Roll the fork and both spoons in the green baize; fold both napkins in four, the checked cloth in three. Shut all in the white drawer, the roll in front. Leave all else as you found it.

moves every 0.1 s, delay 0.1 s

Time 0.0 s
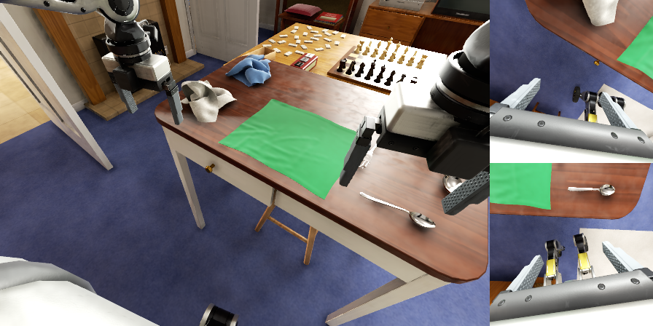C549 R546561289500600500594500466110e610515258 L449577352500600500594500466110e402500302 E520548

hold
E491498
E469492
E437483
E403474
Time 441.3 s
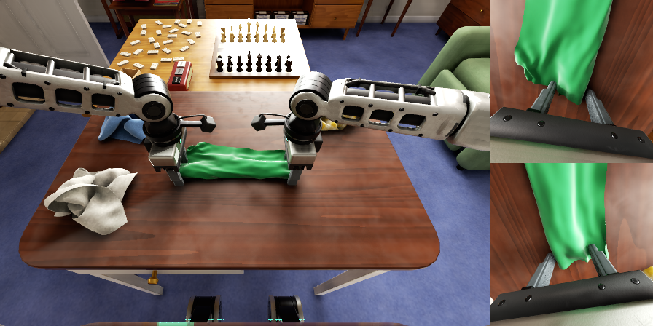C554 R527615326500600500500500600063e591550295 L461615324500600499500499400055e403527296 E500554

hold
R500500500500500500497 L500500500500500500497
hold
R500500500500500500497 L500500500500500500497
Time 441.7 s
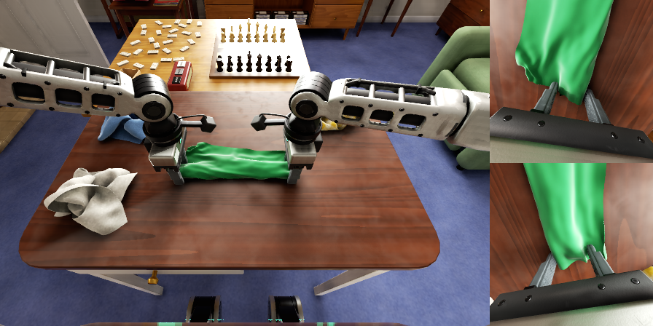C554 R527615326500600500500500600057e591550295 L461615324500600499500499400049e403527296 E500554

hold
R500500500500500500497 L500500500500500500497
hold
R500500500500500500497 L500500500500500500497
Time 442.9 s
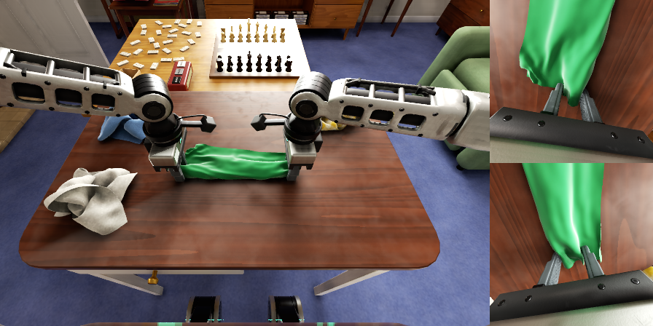C554 R527615326500600500500500600039e591550295 L461615324500600499500499400031e403527296 E500554

hold
R500500500500500500497 L500500500500500500497
hold
R500500500500500500497 L500500500500500500497
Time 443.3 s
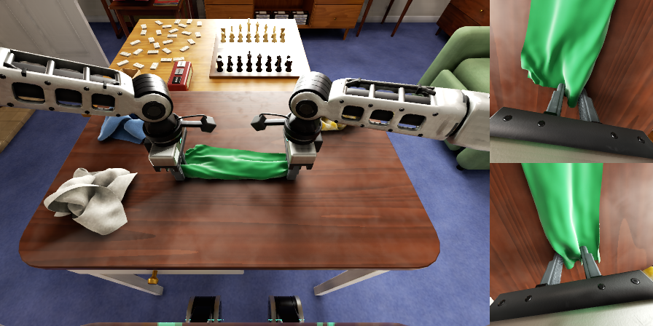C554 R527615326500600500500500600033e591550295 L461615324500600499500499400025e403527296 E500554

hold
R500500500500500500497 L500500500500500500497
hold
R500500500500500500497 L500500500500500500497
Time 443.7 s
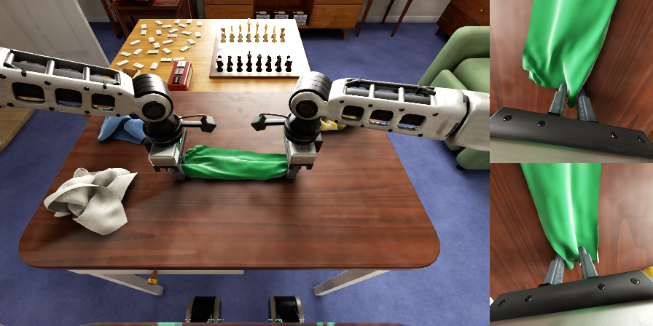C554 R527615326500600500500500600027e591550295 L461615324500600499500499400019e403527296 E500554

hold
R500500500500500500497 L500500500500500500497
hold
R500500500500500500497 L500500500500500500497
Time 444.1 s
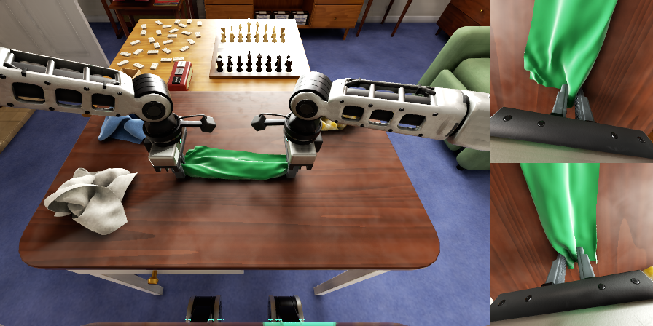C554 R527615326500600500500500600021e591550295 L461615324500600499500499400014e403527296 E500554

hold
R500500500500500500497 L500500500500500500497
hold
R500500500500500500497
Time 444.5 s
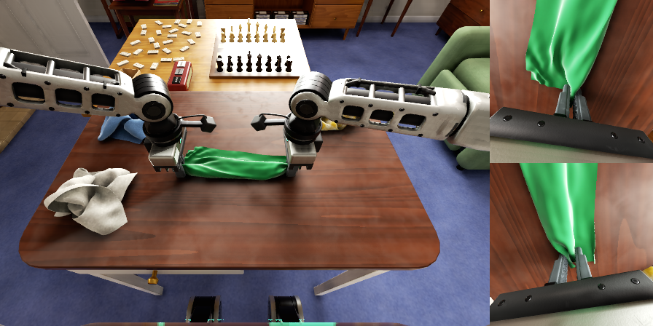C554 R527615326500600500500500600015e591550295 L461615324500600499500499400007e403527296 E500554

hold
R500500500500500500497
hold
R500500500500500500497
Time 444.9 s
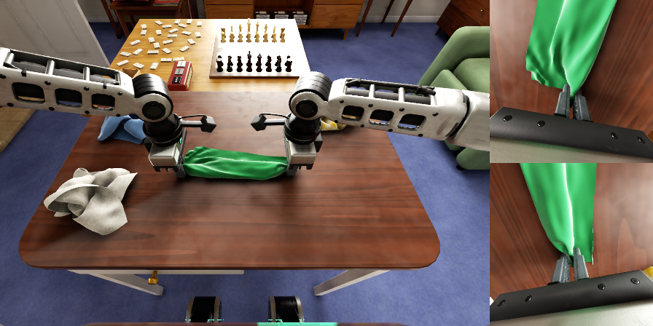C554 R527615326500600500500500600009e591550295 L461615324500600499500499400007e403527296 E500554

hold
hold
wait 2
R500500500500500500508
hold
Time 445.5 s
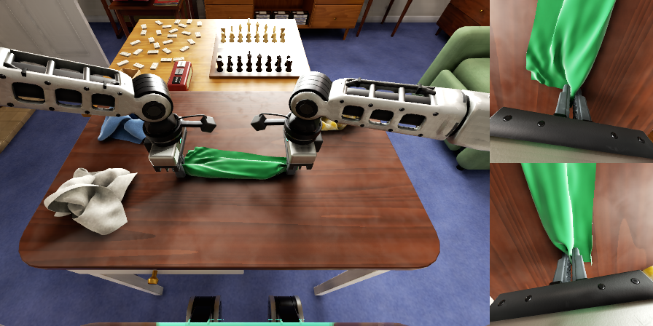C554 R527615326500600500500500600005e591550295 L461615324500600499500499400007e403527296 E500554

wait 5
R500499500 L500499500
R500498500499500500500 L500497500499500500500
R500495500498500500500 L501495500498500500500
R499492499497500500500 L501493500497500500500
R499491499496500500500 L501491500497500500500
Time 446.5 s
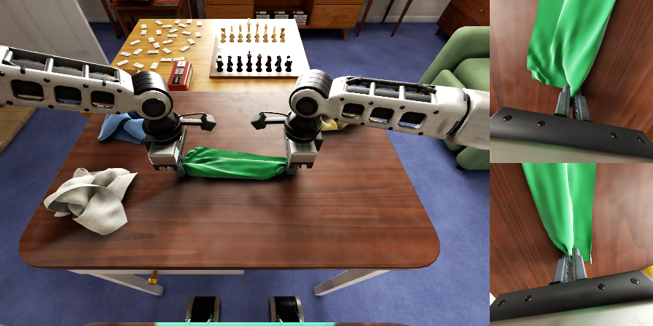C554 R527613326500600498500502600005e591549296 L461613324500600497500497400007e403526296 E500554

R499490499496500500500 L501489499496500500500e502494501
R499488498495500500500 L501488498495500500500e502493501
R499487497494500500500 L500488498494500500500e502495501
R499486496492500500500 L500486497492500500500e502496501
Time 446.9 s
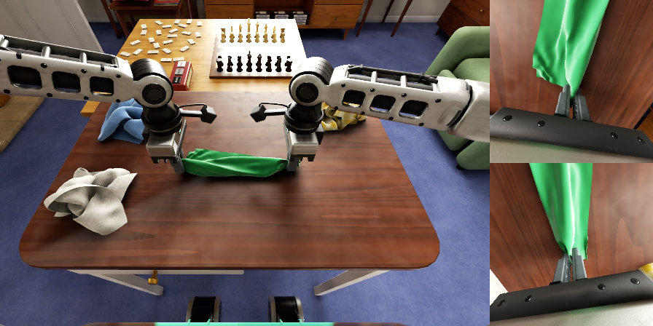C554 R526609325500600491500509600005e590547297 L461609324500600491500491400007e404524297 E500554

R500485495491500500500 L501485496491500500500e504495502
R500485495491500500500 L501485496491500500500
R500487496492500500500 L500487497492500500500
R500491497494500500500 L500491498494500500500
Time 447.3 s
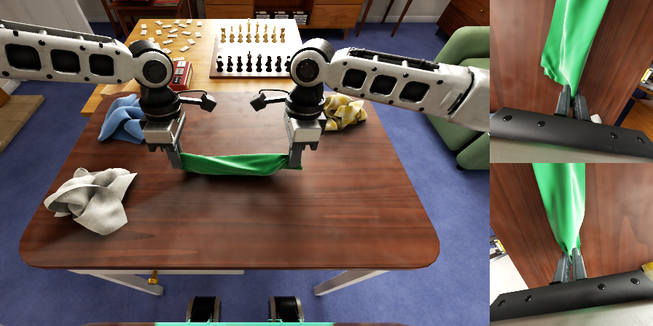C554 R526603323500598480500520598005e588546298 L461603322500598480500480402007e405523297 E500554

R500494498496500500500 L500494498497500500497
R500497499 L500497499498500500500
hold
L500500500
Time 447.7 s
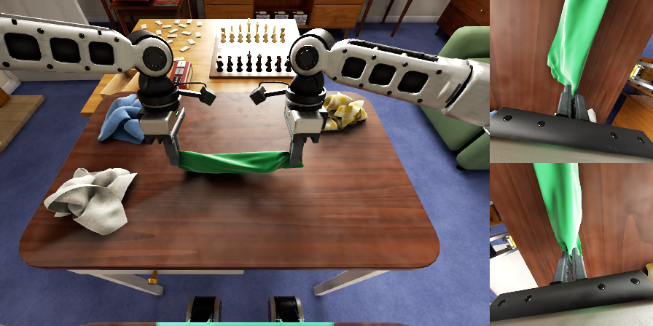C554 R526600322500596474500526596005e587545299 L461600322500596473500473404003e406523298 E500554

hold
L500500500501500500508
hold
hold
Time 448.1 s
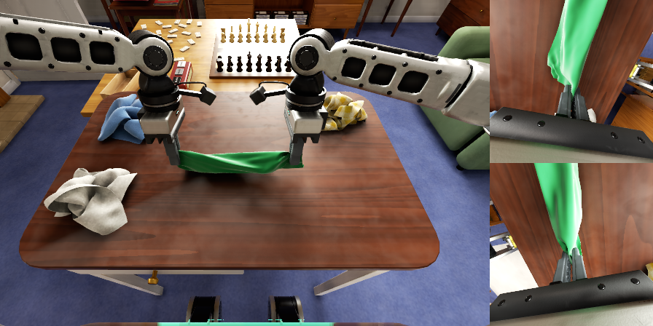C554 R526600322500597474500526597005e587545299 L461600322500596474500474404004e405522297 E500554

hold
hold
R503499498 L503499498
R507499496501500500500 L507499496
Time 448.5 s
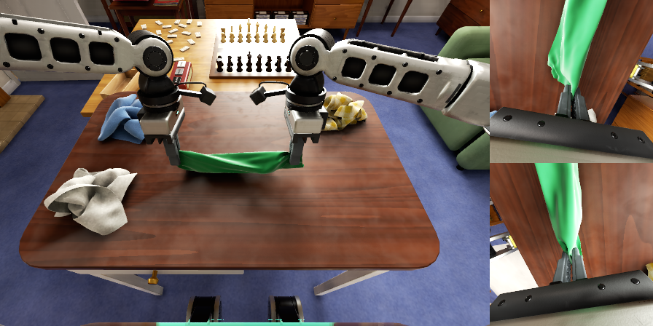C554 R526600322500597474500526597005e587545299 L461600322500597474500474403004e405522297 E500554

R514499494 L514499494
R519499491501500500500 L519499492501500500500
R523498489501500500500 L523498489502500500500
R525498488501500500500 L526497488502500500500
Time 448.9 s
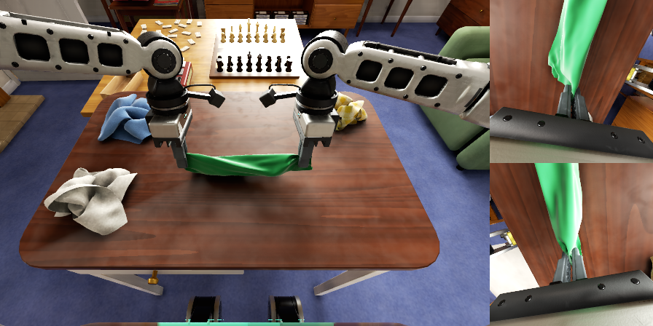C554 R533600319500597476500524597005e596544294 L468600319500597475500475403004e409522300 E500554

R526498488501500500500 L526497488502500500500e516495507
R527499488502500500500e524493482 L526498488e517495507
R526498488 L526498488501500499500
R526497488501500500500 L526498487502500499500
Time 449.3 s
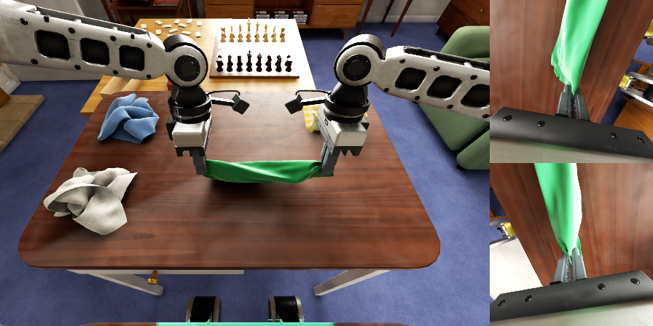C554 R543599314500598478500522598005e604543288 L478599314500597478500478403004e415520302 E500554

R526498488501499500500 L526498487502500500500
R526498488502500500500 L526498488502500500500
R526498488502500500500 L526498488
R526499487 L525498488501500500500
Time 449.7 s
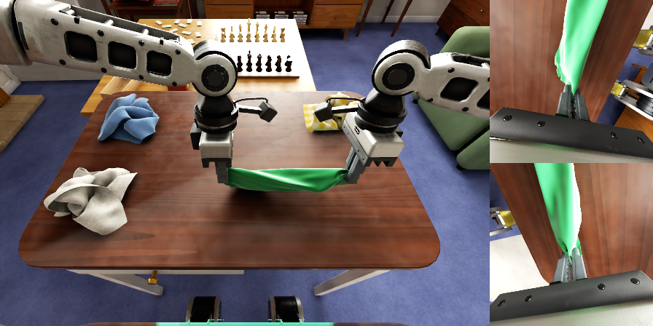C554 R554598309500598480500520598005e613540279 L489598309500598480500480402004e423520305 E500554

R525499486501500500500 L524499486502500500500e521494504
R523499485502500499500 L523500484502500500500
R522500483502500499500 L522500483502500500500
R521501482502500500500 L522501482502500499500
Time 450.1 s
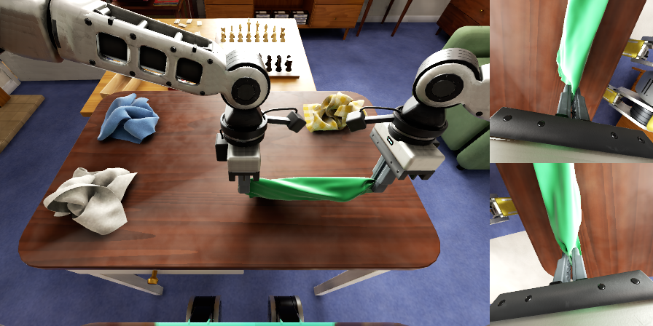C554 R566597302501599484499516599005e622537265 L501597302500599483501483401004e435519307 E500554

R521502481502500500500 L521501481503500499500
R521502480502500500500 L520501480503500500500
R521501480502500500500 L520501481502500500500
R521501480503500500500 L521501481502500500500
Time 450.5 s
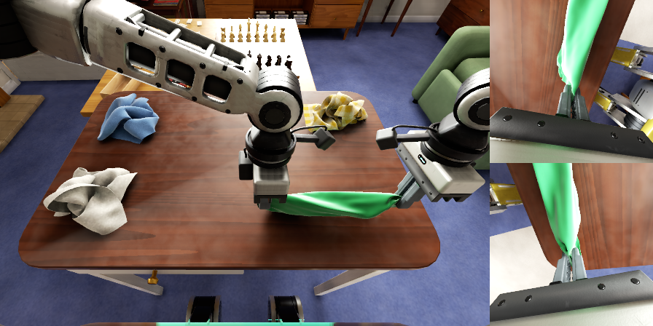C554 R574598295500599486500514599005e626535254 L509598294500599487501487401004e442519308 E500554

R520501480 L521501480502500500500
R520502481502500500500 L520501480503500500500
R520503483502500500500 L519502482e524498497
R518503484502500500500 L518503485502500500500e524498496
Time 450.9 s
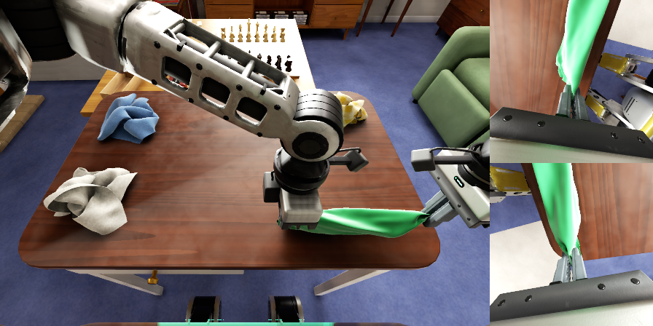C554 R583599287500600490500510600005e629530239 L518599286500600490501490400004e452519307 E500554

R514505490 L514506491
R510508496 L510509496
R506511502 L505511502
R503512506 L503512506499500499500
